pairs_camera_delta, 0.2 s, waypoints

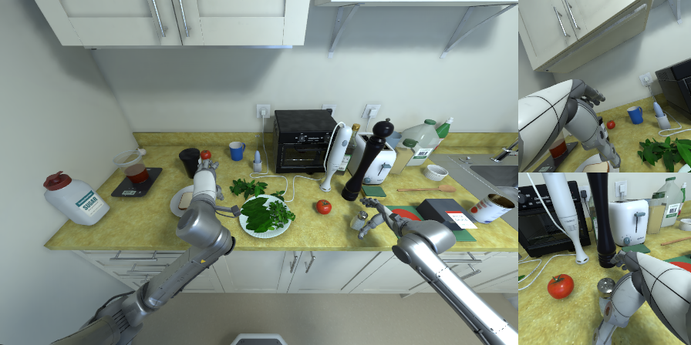R 397 182 696, -57 37 73, 48 -57 67, 104, tips 6 -38 116, 25 139 116, 7 140 115, -11 140 112. L -143 29 611, 6 6 100, 28 96 -8, 104, tips 9 10 133, 25 -112 135, 6 -113 135, -11 -113 131. Base. Head 0 41. Camera 653, 0 -75 -66

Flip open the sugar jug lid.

R: position x=+13 y=-26 z=-32 rotation rx=+0.0 ry=-0.2 rz=-0.2 thumb thumb_x=+1 thumb_y=+6 thumb_z=+4 index index_x=+0 index_y=-6 index_z=+5 middle middle_x=+0 middle_y=-6 middle_z=+5 ring ring_x=+0 ring_y=-5 ring_z=+4 | L: position x=+0 y=+0 z=+0 thumb thumb_x=+0 thumb_y=+0 thumb_z=+0 index index_x=+0 index_y=+0 index_z=+0 middle middle_x=+0 middle_y=+0 middle_z=+0 | base forward=+0 left=+0 turn_left=+0.0
